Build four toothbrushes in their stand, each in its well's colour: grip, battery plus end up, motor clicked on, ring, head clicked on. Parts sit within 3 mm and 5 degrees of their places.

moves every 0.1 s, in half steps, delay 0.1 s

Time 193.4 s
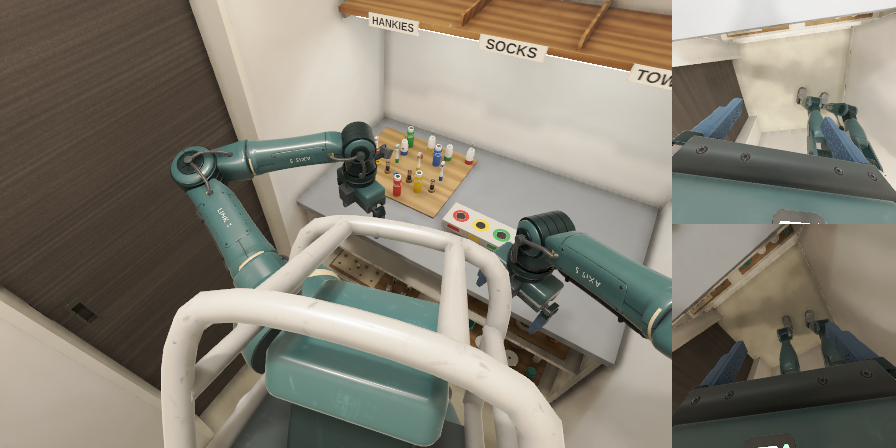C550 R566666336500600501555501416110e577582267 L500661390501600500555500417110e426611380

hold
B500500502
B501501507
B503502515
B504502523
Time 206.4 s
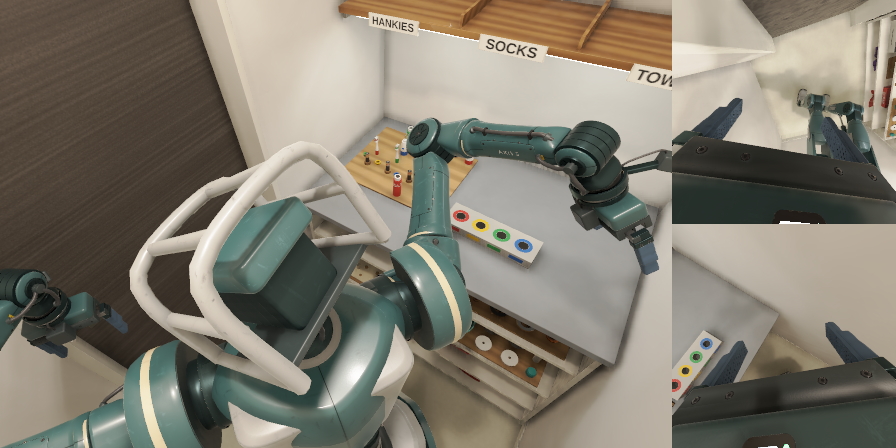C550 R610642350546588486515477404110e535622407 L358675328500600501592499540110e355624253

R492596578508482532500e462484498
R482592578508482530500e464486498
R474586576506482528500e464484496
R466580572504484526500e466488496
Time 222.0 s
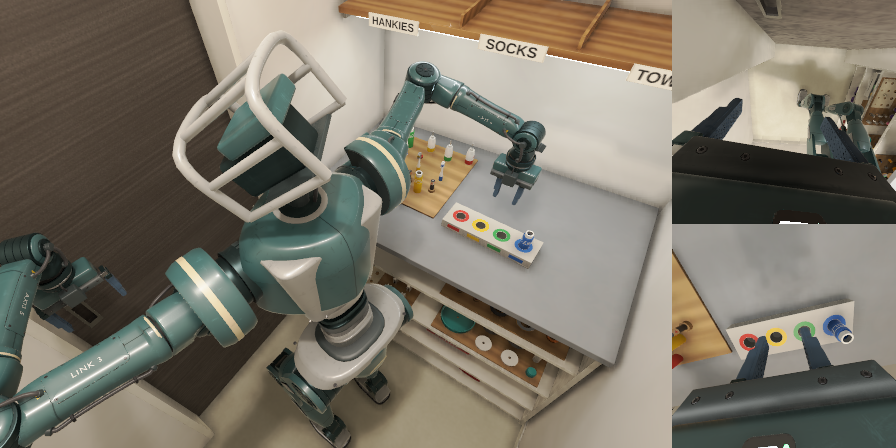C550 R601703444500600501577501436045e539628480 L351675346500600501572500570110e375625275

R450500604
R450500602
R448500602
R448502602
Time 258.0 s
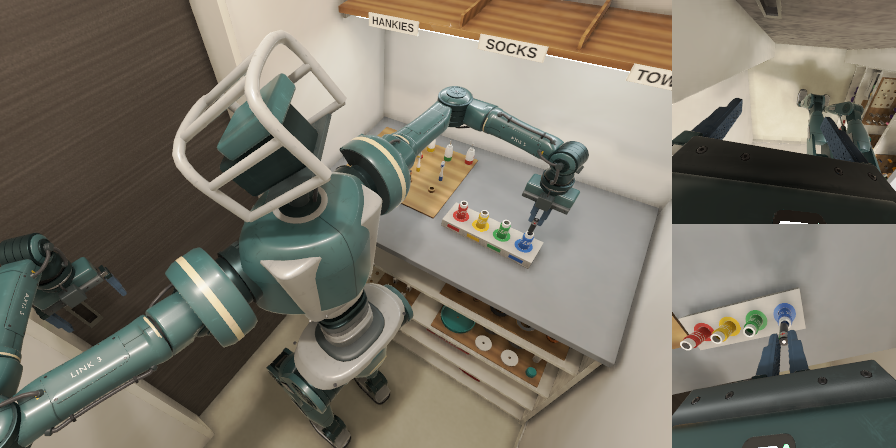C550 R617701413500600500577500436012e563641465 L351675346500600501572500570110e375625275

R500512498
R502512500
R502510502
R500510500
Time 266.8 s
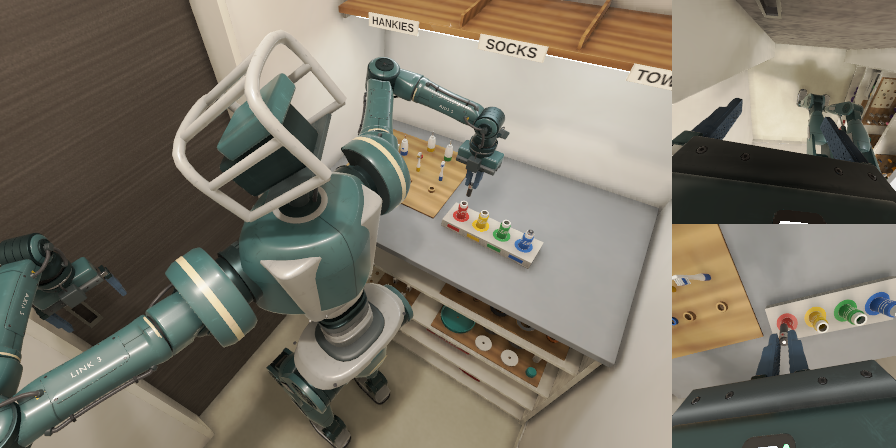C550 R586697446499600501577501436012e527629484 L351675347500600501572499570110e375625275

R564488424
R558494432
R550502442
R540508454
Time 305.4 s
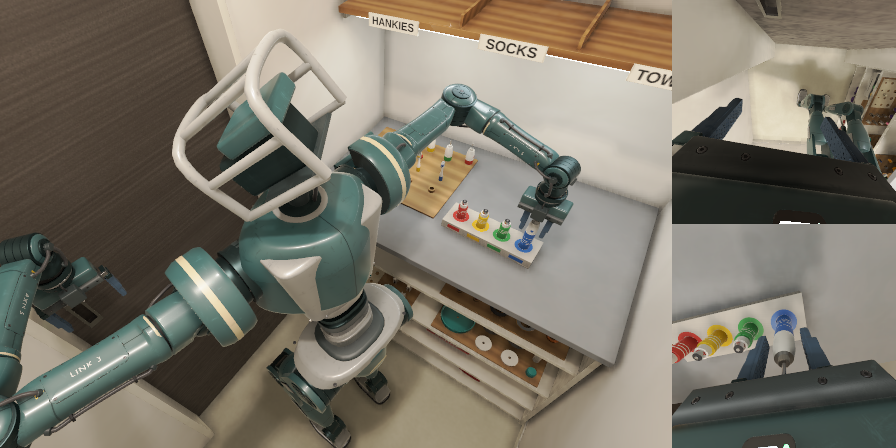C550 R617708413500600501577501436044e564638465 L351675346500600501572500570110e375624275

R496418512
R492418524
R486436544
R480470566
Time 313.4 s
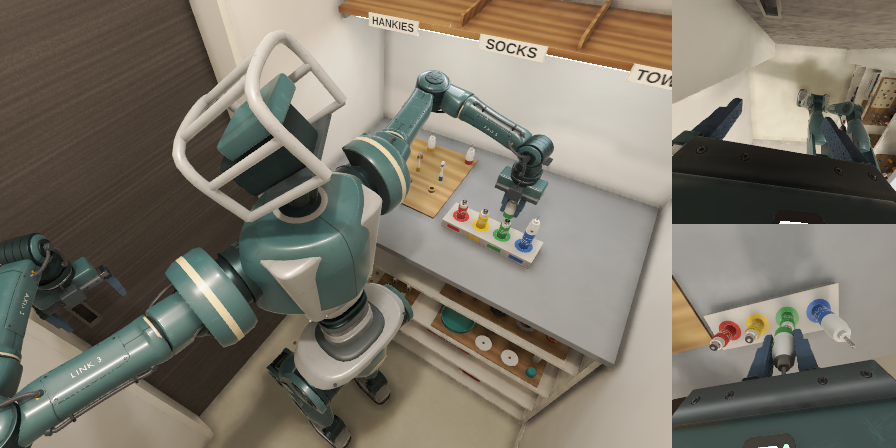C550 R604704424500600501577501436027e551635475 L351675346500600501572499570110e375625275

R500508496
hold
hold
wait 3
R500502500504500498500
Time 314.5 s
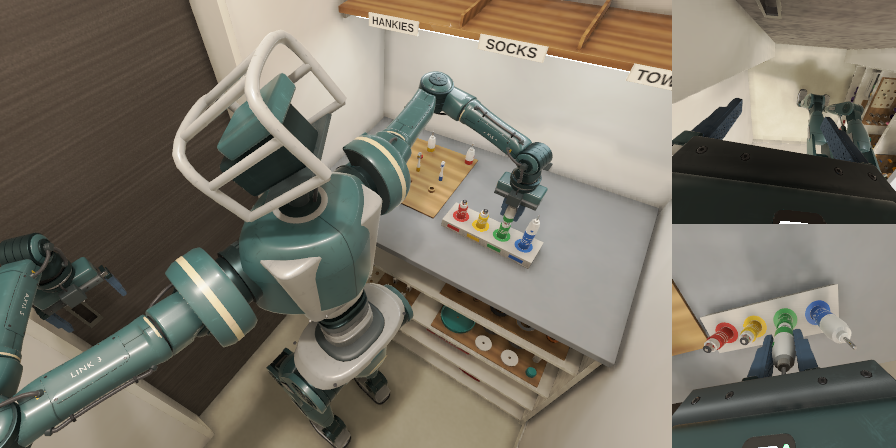C550 R604706424505600508577501436027e552635474 L351675346500600501572500570110e375625275

R498508498512500490500
R498508496508500492500
R496510496504500496500
R498510500502500500500
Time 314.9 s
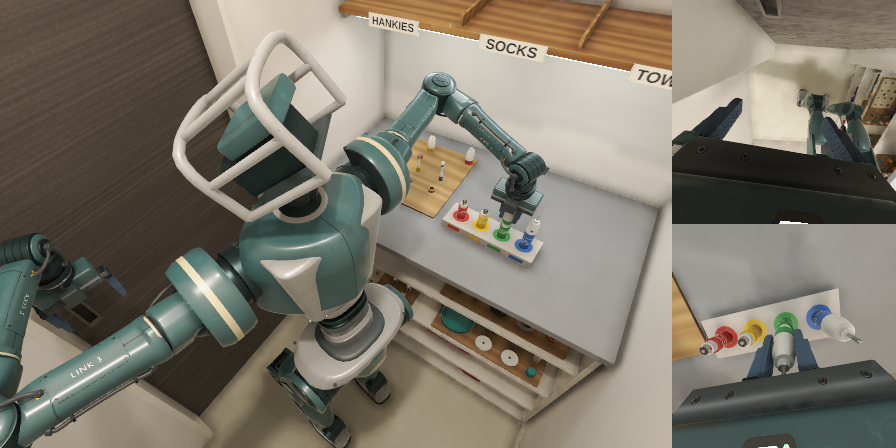C550 R603708423511598516577501436027e554635473 L351675346500600501572499570110e375625275

R502508504
R506506506498500502500
R504506504490500508500
R502506504484500514500
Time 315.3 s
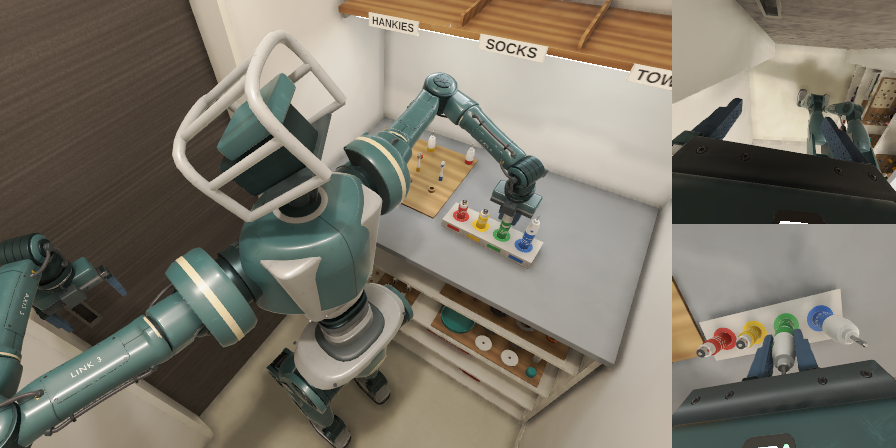C550 R604710424509599513577502436027e554635473 L351675346500600501572499570110e375625275

R502506502480500516500
R500506500482500514500
R500508500490500508500
R500510500
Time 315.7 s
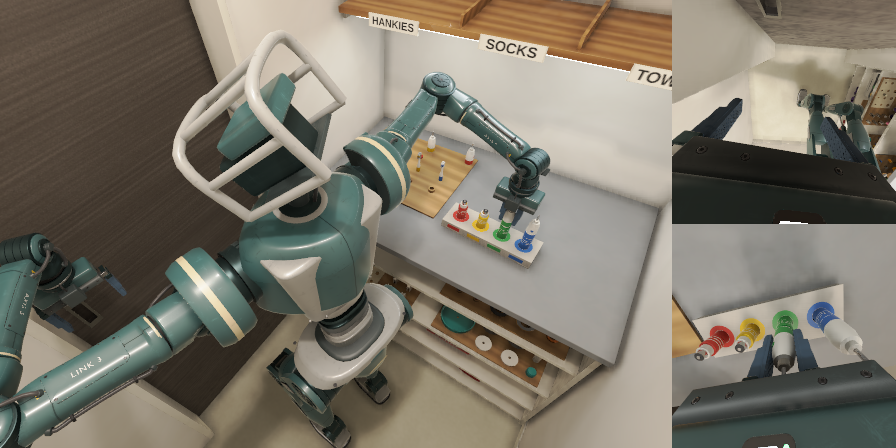C550 R604711424499600502577502436027e553635474 L351675347500600501572500570110e375625275

R500512500
R500512500
R500516500
R500520500
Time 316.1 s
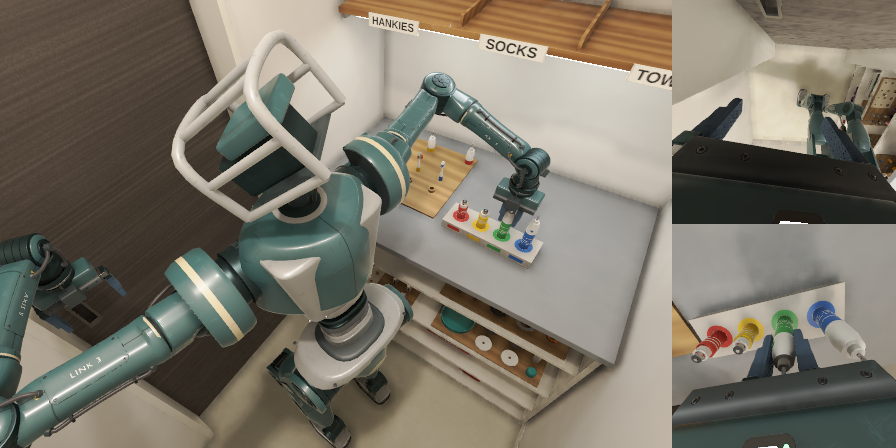C550 R604712424499600502577502436027e553635473 L351675346500600501572499570110e375625275

R500524502
R500530502
R500532502
R502504502500500500500
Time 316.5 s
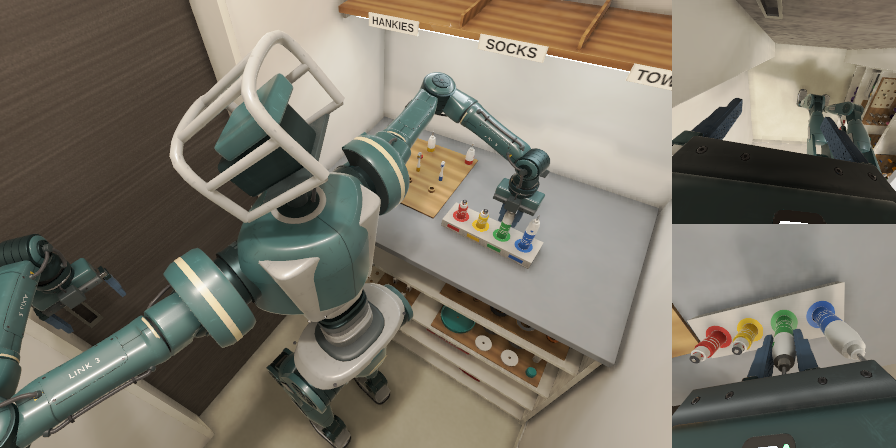C550 R604712424499600502577502436027e553635473 L351675346500600501572499570110e375625275

hold
hold
R500504500
hold
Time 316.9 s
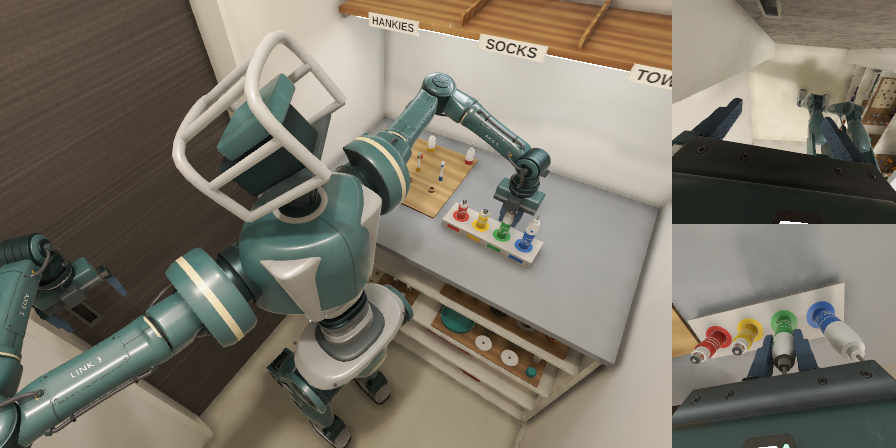C550 R604712424499600501577501436027e553635473 L351675346500600501572499570110e375625275

hold
R500500500
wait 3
R502500500500500500517
hold
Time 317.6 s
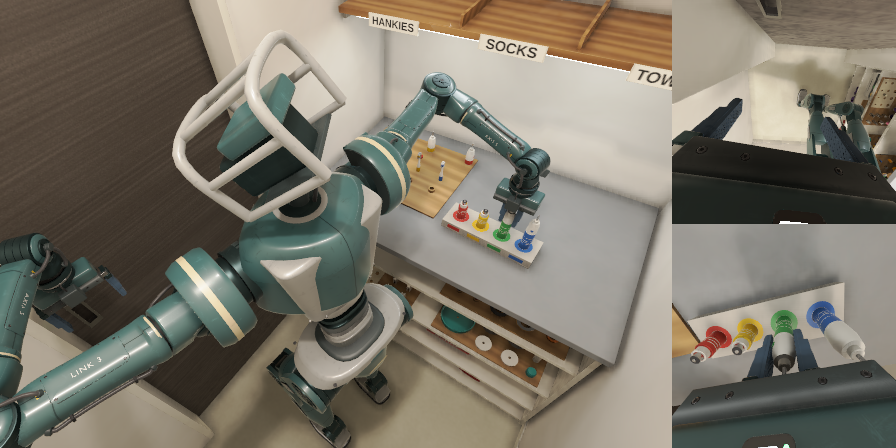C550 R604712424499600501577501436029e553635473 L351675346500600501572499570110e375625275

R500502500
hold
hold
R498488502
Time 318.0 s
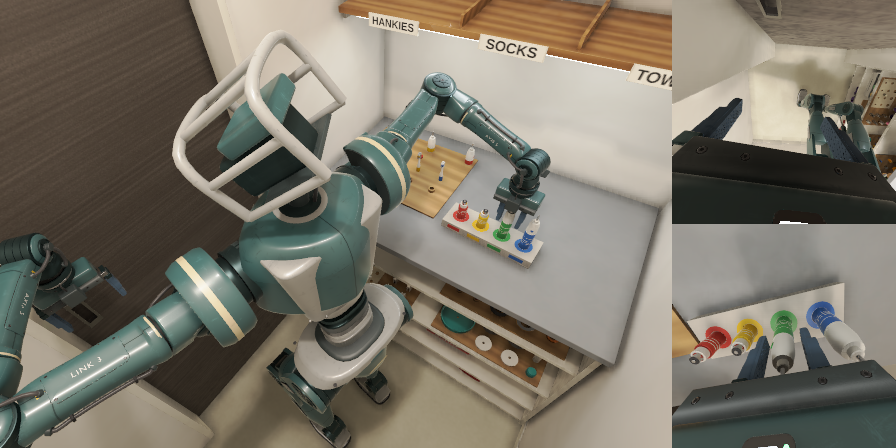C550 R604712424499600501577501436044e553635473 L351675346500600501572500570110e375625275

R498472502
R498450502
R498432504
R496420512
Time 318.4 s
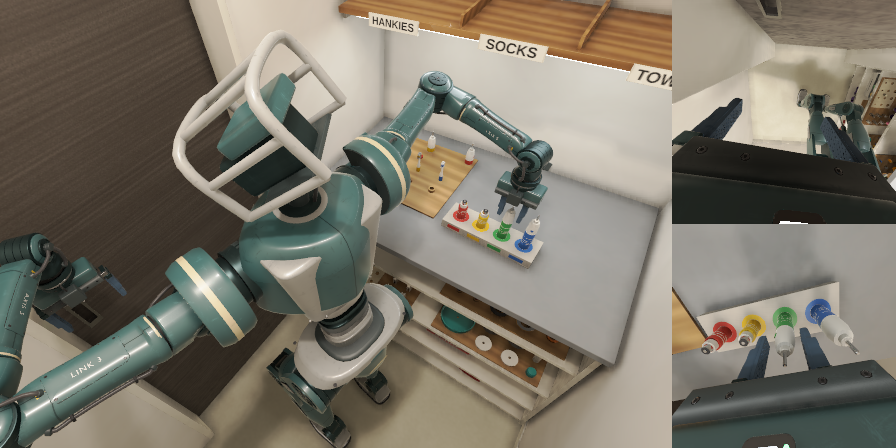C550 R604702425500600501577501436044e550634475 L351675346500600501572500570110e375625275

R494418522
R488440542
R480472562
R474496580
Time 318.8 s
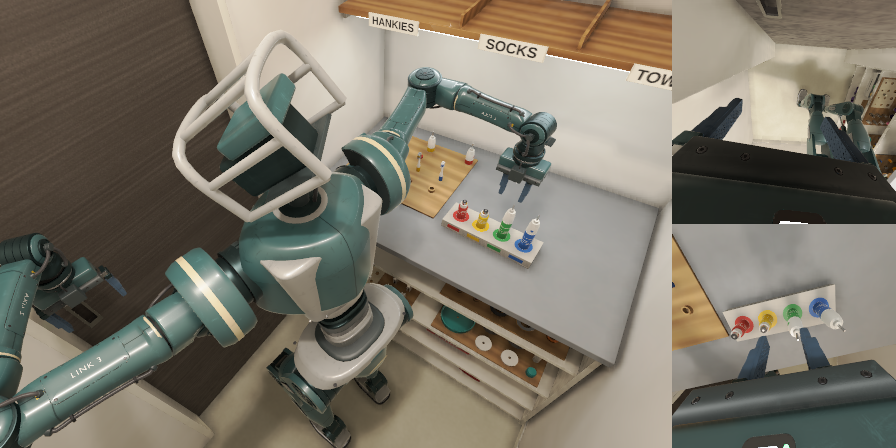C550 R601690435500600501577501436044e542632479 L351675346500600501572500570110e375625275

R472508592
R470512598
R470514602
R468514602
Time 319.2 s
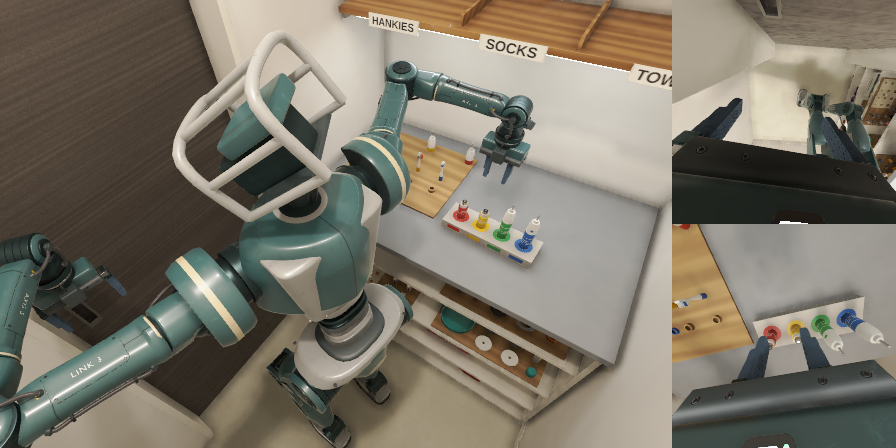C550 R594692456499600501577501436044e527629484 L351675346500600501572500570110e375625275

R468514602
R468514602
R470514602
R468512604
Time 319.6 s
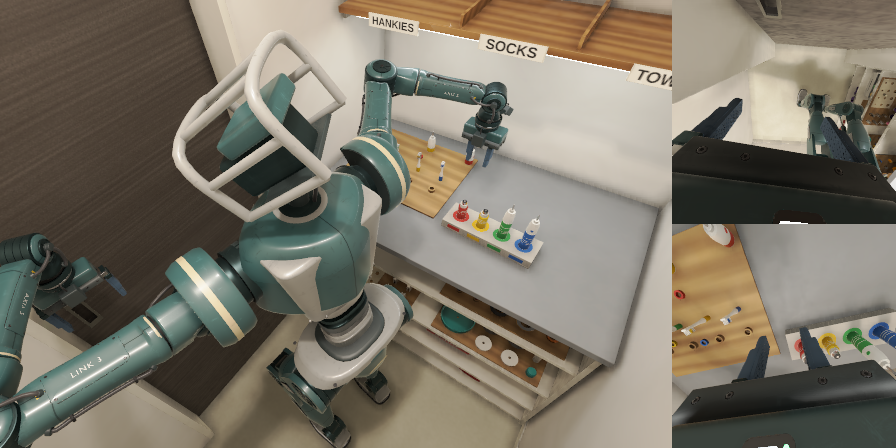C550 R588695476499600501577501436044e515630486 L351675346500600501572500570110e375625275

R468512604
R468514602
R470514602
R470514602
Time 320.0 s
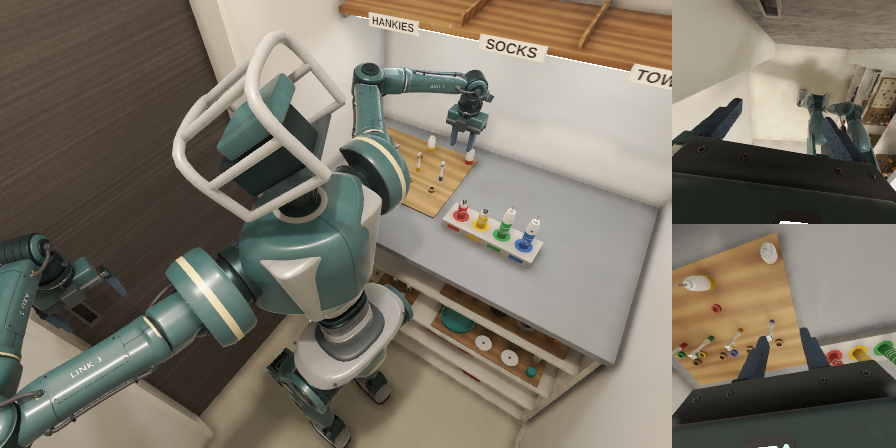C550 R581697498499600501577501436044e508632486 L351675346500600501572499570110e375625275

R468514602
R468516602
R470518602
R472520596
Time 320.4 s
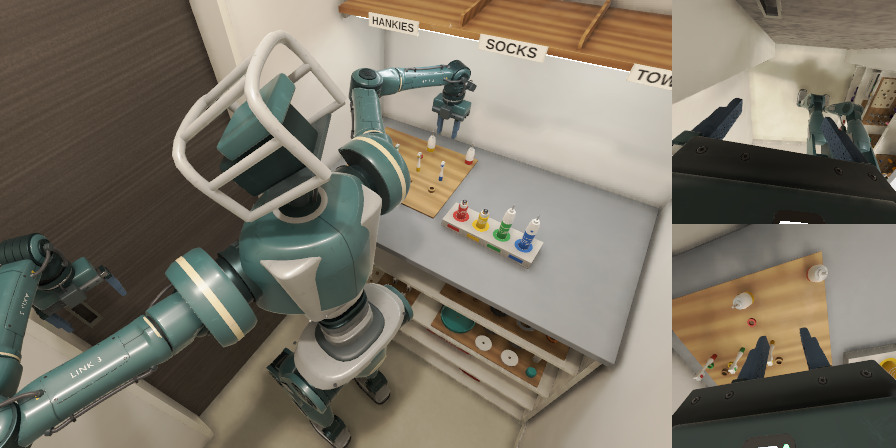C550 R574701520499600501577501436044e508636487 L351675346500600501572499570110e375625275

R474522586
R480526568
R486526546502500502500
R494522526
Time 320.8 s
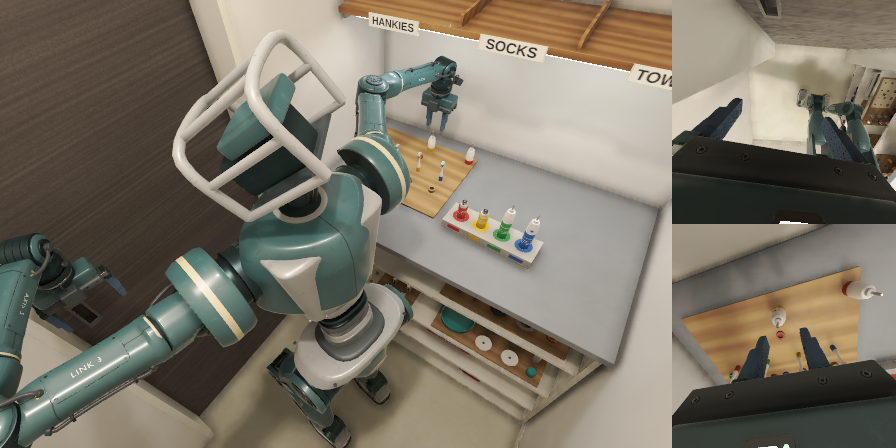C550 R569706535498600501577502436044e513641487 L351675347500600501572499570110e375625275

R500516508
R500508502
R500502500
hold
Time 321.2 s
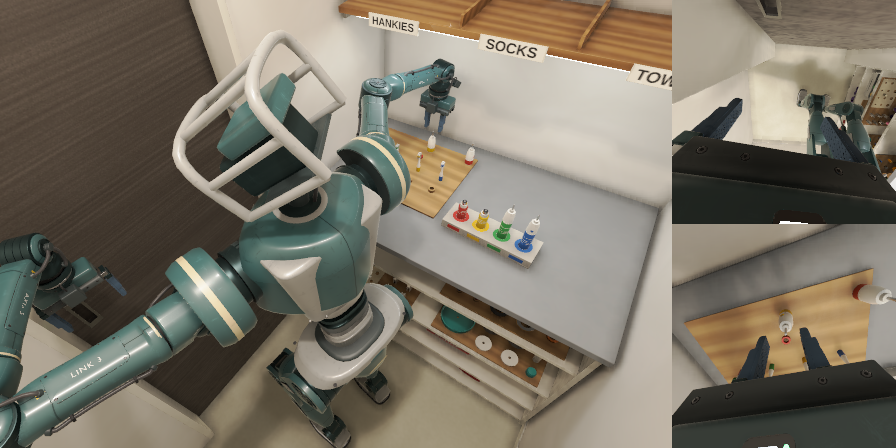C550 R569708536498600501577502436044e514642487 L351675346500600501572500570110e375625275

hold
hold
R502520498e504500500
R502540496e506514500
R502556498e506532498
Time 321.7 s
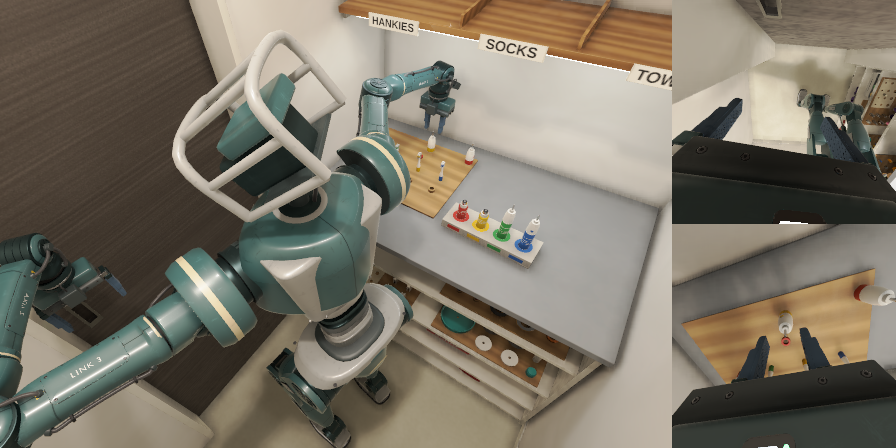C550 R570714535498600501577502436044e514644487 L351675346500600501572499570110e375625275

R502566498e510536498
R502568498498500498500e516534498
R500560500e512534496
R500544500
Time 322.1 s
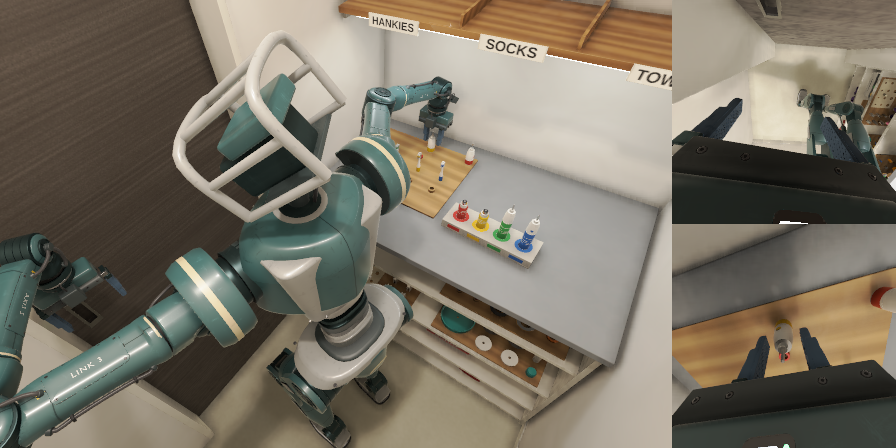C550 R570727535499600500577501436044e517651486 L351675346500600501572499570110e375625275

R500528500
R500512500
R500504500
hold
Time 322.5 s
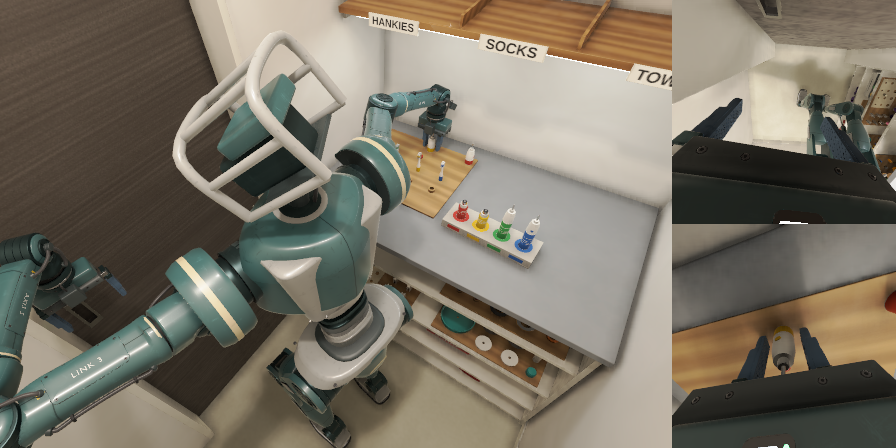C550 R570730535499600500577501436044e518654486 L351675346500600501572499570110e375625275

R500500500500500500460
R500500500500500500460
R500500500500500500463
hold
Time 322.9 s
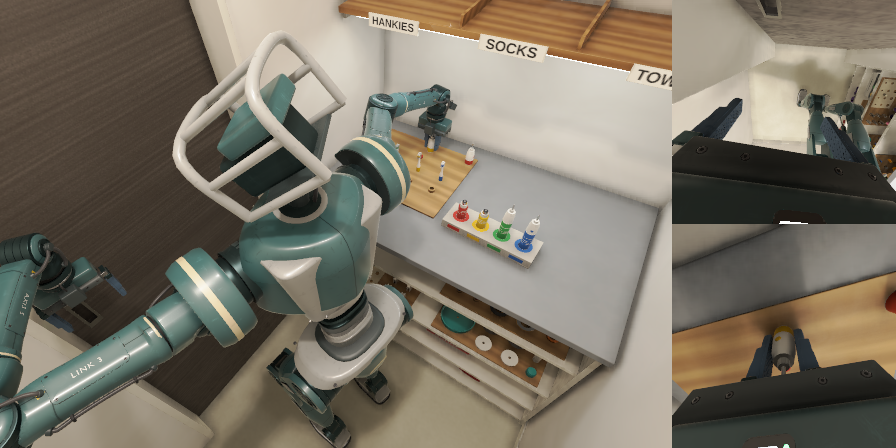C550 R570730535499600501577501436027e518654486 L351675346500600501572500570110e375625275

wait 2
R500490500
R500474498
R502456492
R504444482
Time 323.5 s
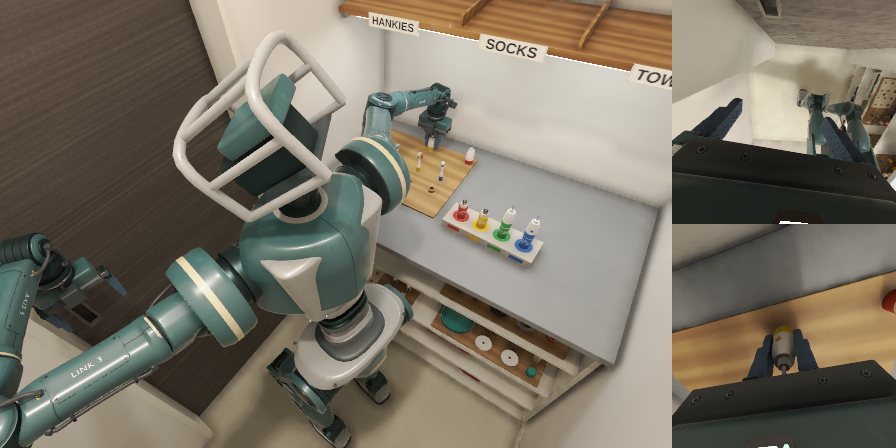C550 R570726535499600501577501436026e516651486 L351675347500600501572500570110e375625275

R508438462
R512438438e464450504
R516444418
R520454404
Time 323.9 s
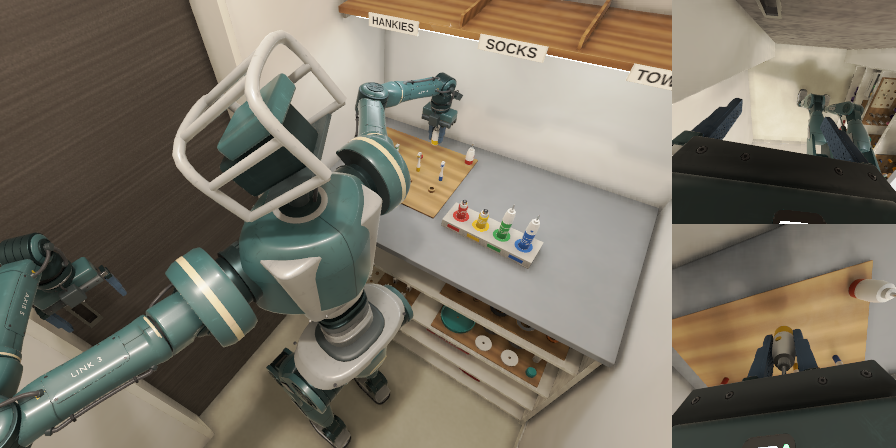C550 R573712523499600501577501436026e508641487 L351675347500600501572500570110e375624275

R522466396
R522474392
R525478390e500476498
R525482390
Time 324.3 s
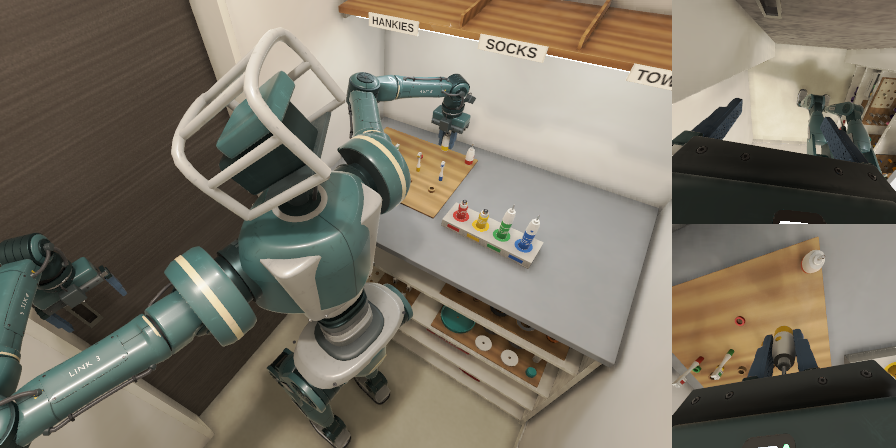C550 R577705500499600501577501436026e505636486 L351675347500600501572500570110e375624275

R525484388
R525484390
R525486390
R525484388
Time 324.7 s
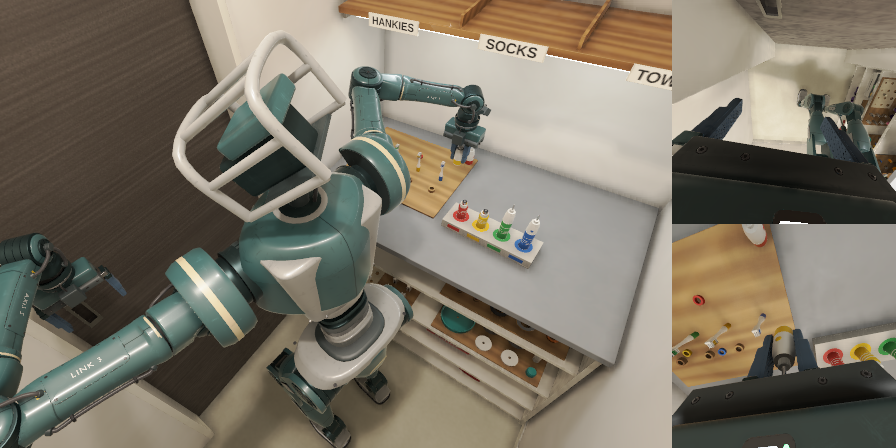C550 R582702476499600501577501436026e510633486 L351675346500600501572500570110e375625275

R525484390
R524488392
R522492394
R520494400
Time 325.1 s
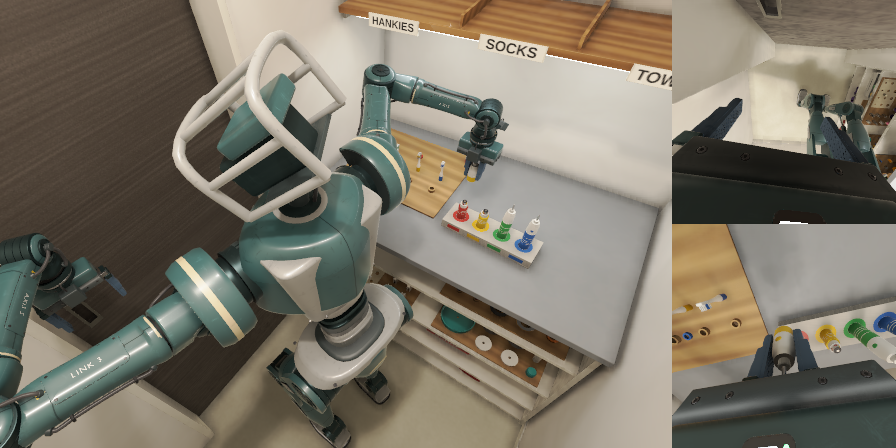C550 R587700456499600501577501436026e521633485 L351675346500600501572499570110e375625275

R518500410
R516508424
R512516446
R508520466
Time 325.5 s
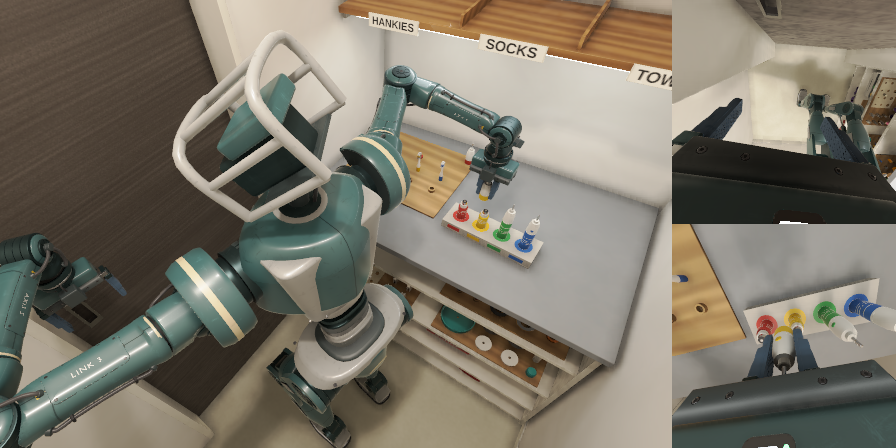C550 R591701437499600501577501436026e533634483 L351675346500600501572499570110e375625275

R504520484
R502514494
R500506500
hold
